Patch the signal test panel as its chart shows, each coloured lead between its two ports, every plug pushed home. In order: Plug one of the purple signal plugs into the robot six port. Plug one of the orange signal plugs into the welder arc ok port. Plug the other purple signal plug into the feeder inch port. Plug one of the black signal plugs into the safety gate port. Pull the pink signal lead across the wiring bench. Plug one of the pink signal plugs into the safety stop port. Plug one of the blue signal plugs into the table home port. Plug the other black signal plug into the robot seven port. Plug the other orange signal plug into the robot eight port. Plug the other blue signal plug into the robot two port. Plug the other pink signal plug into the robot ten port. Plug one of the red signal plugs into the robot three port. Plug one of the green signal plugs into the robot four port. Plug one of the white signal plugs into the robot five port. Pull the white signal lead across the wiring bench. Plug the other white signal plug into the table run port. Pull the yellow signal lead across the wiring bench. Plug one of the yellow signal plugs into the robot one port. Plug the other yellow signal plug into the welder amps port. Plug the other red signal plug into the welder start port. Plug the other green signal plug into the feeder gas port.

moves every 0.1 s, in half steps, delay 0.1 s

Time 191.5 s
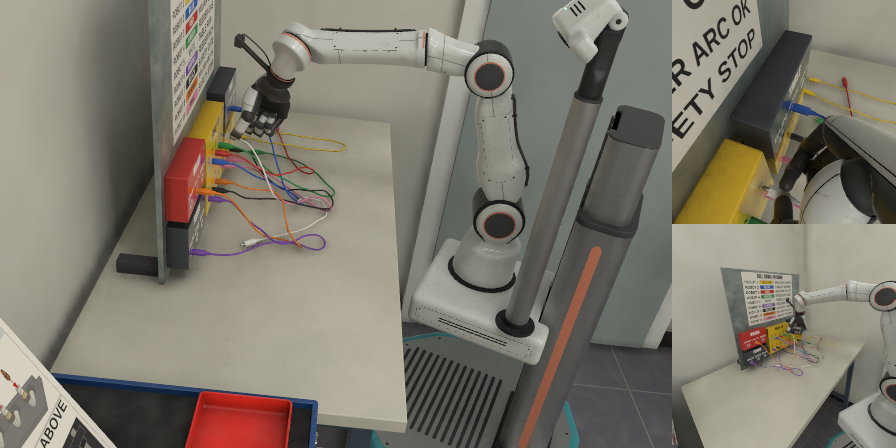C534 R459696625455582464501540591000t523552655i526579657m509564588r486562579l469560572e595628603

R497498501t503511496i502489494
Rt503512495i503488493
Rt503514493i503485491
R504496500t504515493
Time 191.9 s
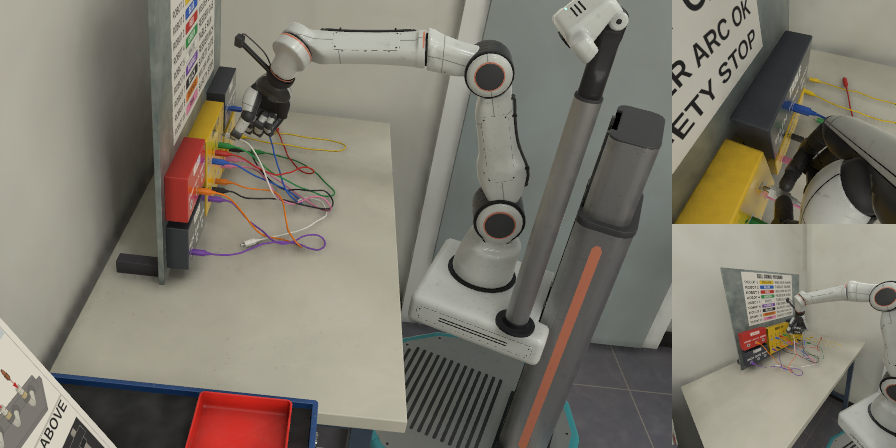C534 R459696625455582464500540591000t523552655i526579657m509564589r486562579l469560572e595628603

R513496500
R520498501t503513494i503486492
R521498502t502508497i502491495m500500499
R517498502t501506498i501493496
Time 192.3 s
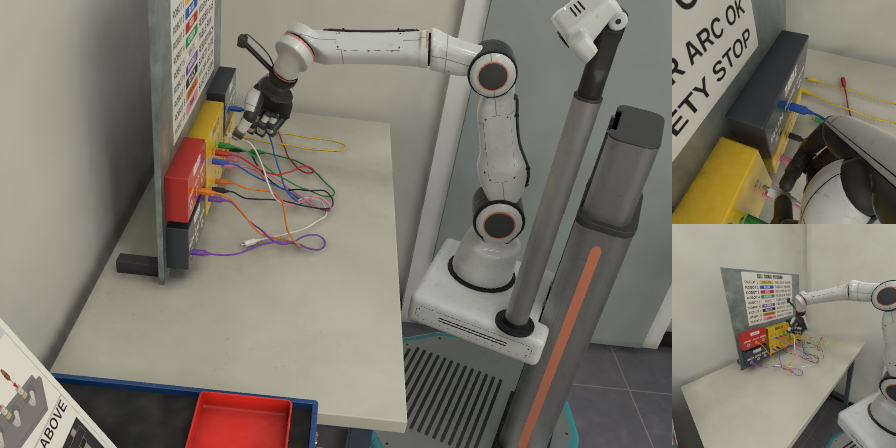C534 R461696625454581464500540591000t524552655i527579657m509564589r486562579l469560572e597628602

R511500501
R506498501t501507497
R504496500
hold
